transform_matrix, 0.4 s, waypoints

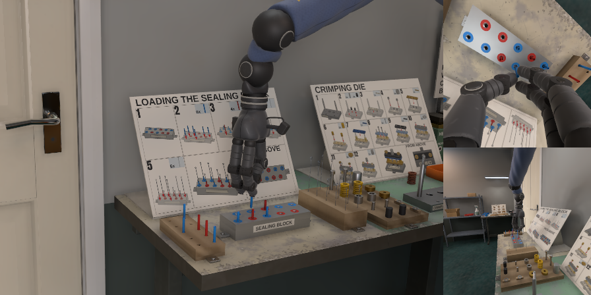R 779 -45 99, -2 7 -100, 2 100 7, 0, tips 0 -11 176, 15 9 178, -15 8 178. Base. Camera 166 1181 559, 47 -84 -26, -87 -50 3
matrix: -1.000 0.020 -0.022 0.779 0.018 0.997 0.073 -0.045 0.024 0.073 -0.997 0.099; gripper: 0.000; thumb: 0.000 -0.011 0.176; index: 0.015 0.009 0.178; middle: -0.015 0.008 0.178
base: 0.000 0.000 0.000

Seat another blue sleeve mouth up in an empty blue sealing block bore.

matrix: -0.999 0.021 -0.037 0.779 0.017 0.996 0.084 -0.045 0.039 0.084 -0.996 0.074; thumb: 0.000 -0.009 0.176; index: 0.015 0.007 0.177
base: 0.000 0.000 0.001
